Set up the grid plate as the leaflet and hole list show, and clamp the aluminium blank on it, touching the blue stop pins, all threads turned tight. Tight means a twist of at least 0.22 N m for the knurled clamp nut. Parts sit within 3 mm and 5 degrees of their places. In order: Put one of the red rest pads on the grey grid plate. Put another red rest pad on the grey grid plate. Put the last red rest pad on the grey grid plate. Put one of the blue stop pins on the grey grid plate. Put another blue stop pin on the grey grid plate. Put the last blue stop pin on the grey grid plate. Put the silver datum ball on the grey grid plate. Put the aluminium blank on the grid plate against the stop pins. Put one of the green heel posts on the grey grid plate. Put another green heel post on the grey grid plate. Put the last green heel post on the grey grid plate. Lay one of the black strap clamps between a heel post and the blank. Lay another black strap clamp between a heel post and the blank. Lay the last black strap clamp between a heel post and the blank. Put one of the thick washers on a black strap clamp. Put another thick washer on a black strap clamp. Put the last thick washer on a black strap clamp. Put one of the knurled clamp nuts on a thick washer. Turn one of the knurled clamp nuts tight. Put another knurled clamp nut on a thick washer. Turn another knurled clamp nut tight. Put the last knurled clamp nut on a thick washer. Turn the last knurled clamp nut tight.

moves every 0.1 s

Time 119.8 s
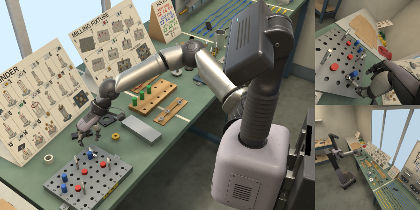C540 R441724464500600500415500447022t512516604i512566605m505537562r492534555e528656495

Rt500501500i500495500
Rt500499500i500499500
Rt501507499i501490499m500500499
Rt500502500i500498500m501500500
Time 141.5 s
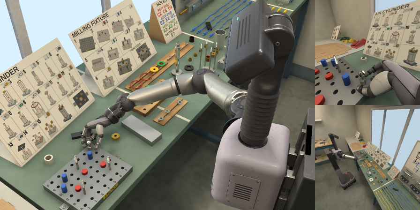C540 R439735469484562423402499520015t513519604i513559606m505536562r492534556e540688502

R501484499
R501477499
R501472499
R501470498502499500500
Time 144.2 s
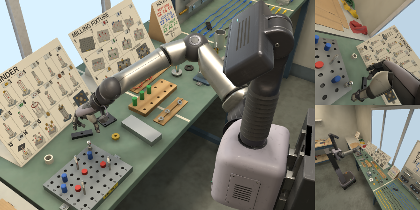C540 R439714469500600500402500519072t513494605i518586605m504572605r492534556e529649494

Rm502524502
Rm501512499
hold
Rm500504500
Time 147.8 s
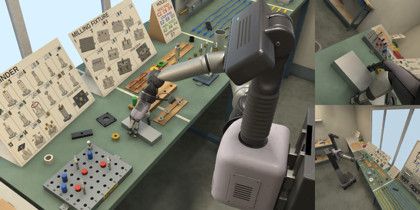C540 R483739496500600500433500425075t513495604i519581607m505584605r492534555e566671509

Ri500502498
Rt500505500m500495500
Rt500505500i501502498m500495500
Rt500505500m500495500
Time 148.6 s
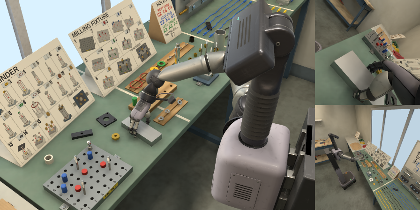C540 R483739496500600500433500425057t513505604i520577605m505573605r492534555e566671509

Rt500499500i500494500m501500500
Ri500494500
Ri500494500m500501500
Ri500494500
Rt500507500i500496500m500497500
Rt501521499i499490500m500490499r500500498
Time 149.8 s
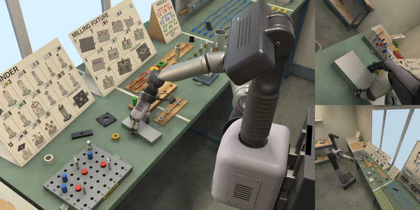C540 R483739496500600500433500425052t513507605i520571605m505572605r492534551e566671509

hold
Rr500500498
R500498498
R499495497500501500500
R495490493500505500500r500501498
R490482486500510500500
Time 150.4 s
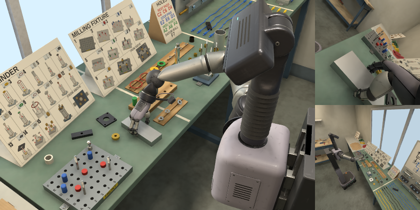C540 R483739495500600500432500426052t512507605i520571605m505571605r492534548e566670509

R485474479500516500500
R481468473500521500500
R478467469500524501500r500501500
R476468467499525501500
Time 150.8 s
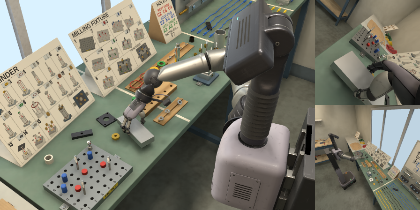C540 R477731488501600501418501442052t512507605i520571605m505571605r492535547e566668508

R475471466499526501500
R476473466499526501500
R476474466499527500500
R476474467499527500500e471481494
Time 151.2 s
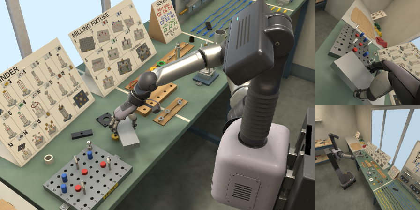C540 R469722477500600500405500469052t512507605i520571605m505571605r492536547e559661508

R476476467500527500500
R476478467500526501500
R476482466500526501500
R476487466499526501500
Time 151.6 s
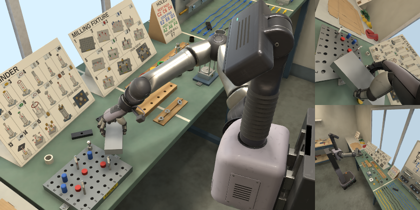C540 R461716466501600501400501498052t512507605i520571605m505571605r492536547e547655504

R476493467499527501500
R476499467500527501500
R477504467500527500500
R477508466500526500500e449498467
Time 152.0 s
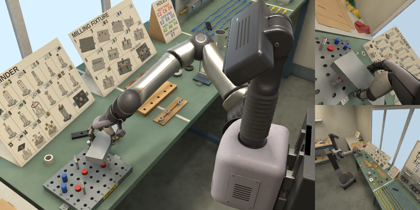C540 R453716456501600500404500529052t512507605i520571605m505571605r492536547e531649495

R478511468500525501500
R480514471500522501500
R484513477500518501500
R490512485500512500500
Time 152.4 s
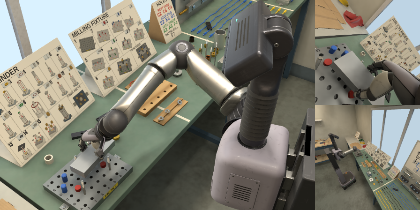C540 R446721446500600500415500553052t512507605i520571605m505571605r492536547e517651484

R496508491
hold
hold
hold
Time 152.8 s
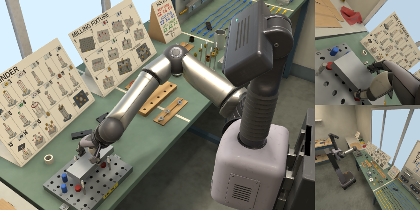C540 R444723444501600500418500557052t512507605i520571605m505571605r492536547e513652481

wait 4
R501497499
hold
R500498500500501501500
R500500501
R499504502
R499508502500501500500
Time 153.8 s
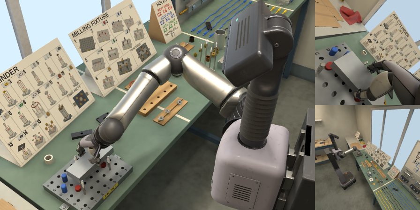C540 R444725445500600500418500558052t512507605i520571605m505571605r492536547e513653481

R499511501
R500512500
R501509499
R501506498
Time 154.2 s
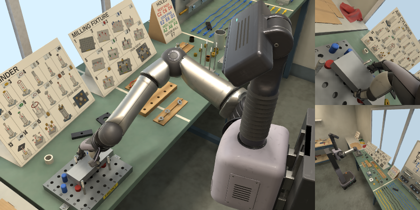C540 R444729445500600500419500558052t512507605i520571605m505571605r492536547e512654481

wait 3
R501497499
hold
hold
R501499499t501519498i499490500m500491499
Rt500499500i500499500m500499500
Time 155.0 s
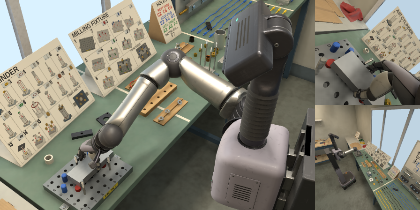C540 R443730445500600500419500558052t512506605i520572605m505572605r492536547e512655481

Rt500498500i500501500m500501500
Rt500497500i500503500m500503500
Rt500497500i500504500m500504500
Rt500493499i500508500m500508500r500499502
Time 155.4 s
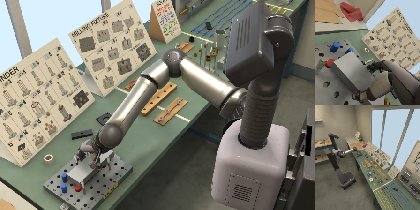C540 R444730445500600500419500558060t512502605i520575605m505575606r492536547e512655481

Ri500506500m500506500r500499504
Rt500497500i500503500m500503500r500499504
Rr500499505
Rr500499504
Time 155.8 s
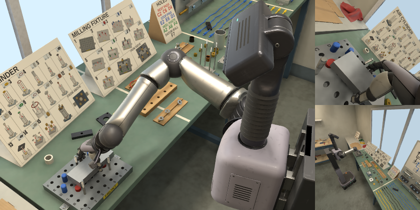C540 R444730445500600500419500558069t512498604i520580605m505580606r492534553e512655481

Rt500501500r500499504
Rr500500502
hold
hold
R501492499
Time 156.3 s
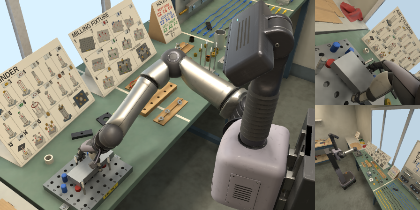C540 R444730445500600500419500558068t512499604i520580605m505580606r492534555e512655481

R503482500
R509467504e514486510
R517458509
R530462518
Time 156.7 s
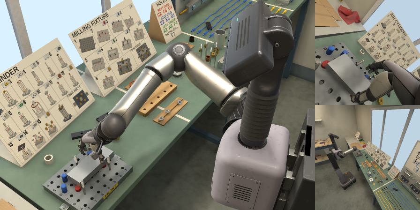C540 R447720447500600500419500558068t512499604i520580605m505580606r492534555e516651483

R542476526
R549501529
R548522529e540514533
R536535520e525518523
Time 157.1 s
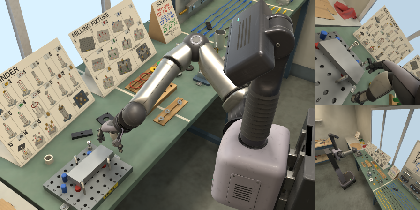C540 R462720457499600500419500558068t512499604i520580605m505580606r492534555e529649494

R522536511e511518513
R509528500500499499500e498513503
R499517493
R494507489
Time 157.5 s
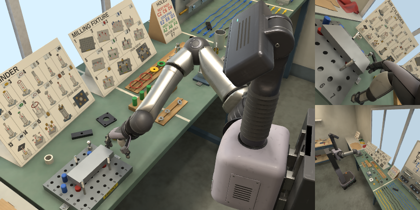C540 R465729457500600500418500558068t512499604i519580605m505580606r492534555e530654496

R492502487
R492500487
R491500486
R492500488
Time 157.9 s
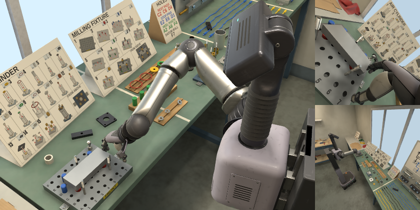C540 R462729454500600500418500558068t512499604i519580605m505580606r492534555e526654494

R493500490
R495499493i502500500
R497499495
R500499498
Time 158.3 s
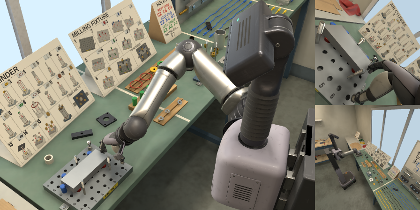C540 R461729452500600500419500558068t512499604i519579605m505580606r492534555e524654492

R502500501
R503500503
R503499503
R503499503
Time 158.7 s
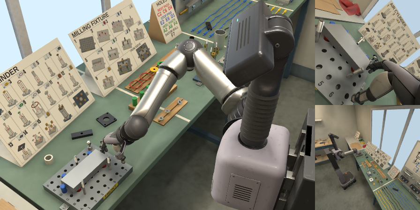C540 R462729453500600500418500558068t512499604i521580605m505580606r492534555e525654493

hold
Ri499500500
hold
hold
R500492498
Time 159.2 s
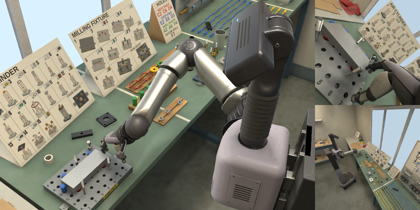C540 R462729454500600500418500557068t512499604i520580605m505580606r492534555e526653493

R499484496500502500500
R497475487500507501500
R493472475500515500500
R487477457500525500500e459490459
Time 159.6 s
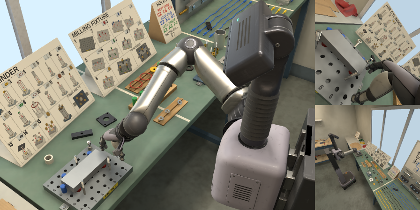C540 R461723451500600500422500563068t512499604i520580605m505580606r492534555e524650491

R483488442500534500500e444499441
R482503436500537500500e441510432
R484514440500535500500e449517432
R488523455500526500500e464522448
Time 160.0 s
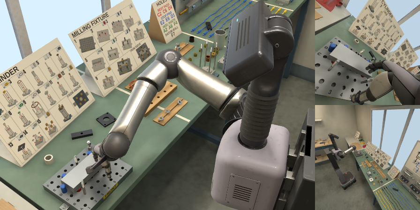C540 R455722432500600500453500588068t512499604i520580605m505580606r492534555e506651470

R492526472500516500500e477521464
R493521489500508500500e488517482
R493513499
R493506503
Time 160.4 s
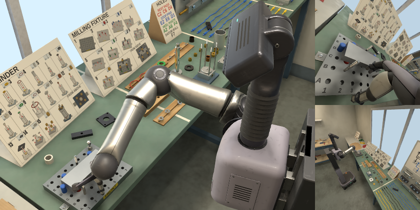C540 R453729425500600500466500594068t512499604i520580605m505580606r492534555e500657461

R494501503
R496500502
hold
R501498499
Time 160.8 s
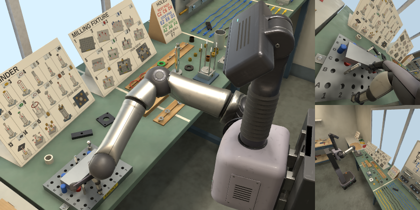C540 R451730426500600500466500594067t512499604i519578606m505580606r492534555e500658461

R504496497i501502499
R506489496
R506482496i500501500
R504479497
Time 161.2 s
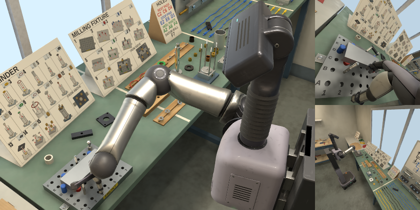C540 R452727425500600500466500594068t512499604i520580605m505580606r492534555e501656461

R503482498
R501488499i500499500
hold
hold
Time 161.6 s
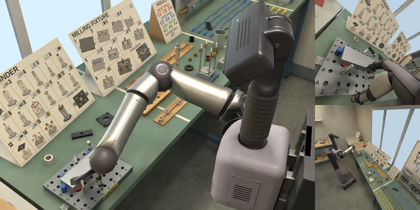C540 R453722425500600500466500594068t512499604i520580605m505580606r492534555e502653461

hold
hold
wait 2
R503498508t500509500i500491500m500492500e503501509
R505495519t500513500i500487500m500489500e508498518
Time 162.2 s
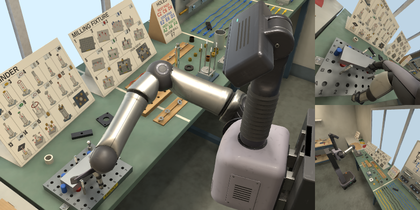C540 R453722426500600500466500594060t512502604i520575605m505576606r492534555e502653462

R509492538t500512500i500488500m500488500e517494532
R513489554501501501500t500511500i500488500m500488500e526490542
R516487566t500509500i500495500m500494500e535490550
R518487572500501500500t500503500i500495500m500494500e542491552
